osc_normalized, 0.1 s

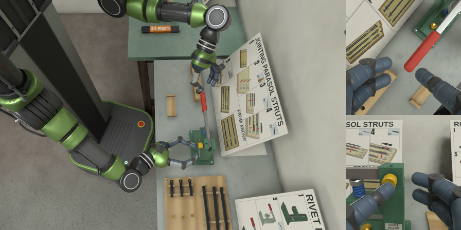R 501 -145 162, 92 38 0, 38 -92 9, 20, tips 0 -19 146, 12 18 146, -12 18 146. L 481 96 215, 28 -19 -94, -59 -81 -1, 28, tips 0 23 145, 12 -22 146, -12 -22 146. Base. Camera 469 -383 927, -9 41 -91, 96 29 4

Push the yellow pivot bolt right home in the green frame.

[0.000, 0.000, 0.000, 0.000, 0.000, 0.000, 0.68, 0.000, 0.000, 0.000, 0.000, 0.000, 0.000, 0.000, 0.000, 0.000, -0.022, 0.073, -0.004, 0.016, 0.052, 0.109, 0.55, 0.000, 0.000, 0.000, 0.000, 0.000, 0.000, 0.000, 0.000, 0.000, 0.000, 0.000, 0.000]
